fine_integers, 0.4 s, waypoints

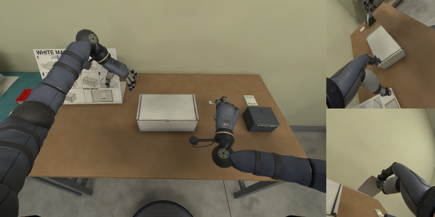R 523 -230 1003, 87 -19 -46, 45 -11 89, 0, tips 15 42 123, 23 52 125, 6 53 125, -10 42 56, -22 42 51. L 626 199 1001, 0 18 -98, 0 98 18, 88, tips 15 5 124, 24 -98 125, 7 -98 125, -13 -111 120, -38 -123 85. Base. Head 0 52. Camera 125 0 1482, 62 0 -79, 0 -100 0
52265,-23034,100303,16871,13454,8232,0,1471,4220,12343,2336,5236,12532,585,5327,12462,-1046,4223,5588,-2188,4157,5105,62583,19911,100144,-15,-31265,-2780,8766,1510,464,12426,2363,-9839,12544,676,-9766,12493,-1265,-11109,11980,-3838,-12349,8463,0,0,0,4,9076

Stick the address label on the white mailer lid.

54664,-12287,100023,16022,14325,9115,0,1600,5427,11904,2130,4351,12166,549,4672,12106,-973,4179,5631,-2118,4080,5162,62623,19894,100119,34,-31236,-2725,8787,1499,474,12482,2356,-9794,12536,672,-9750,12493,-1160,-11062,12017,-3821,-12300,8503,-44,-2,-4,32,9048
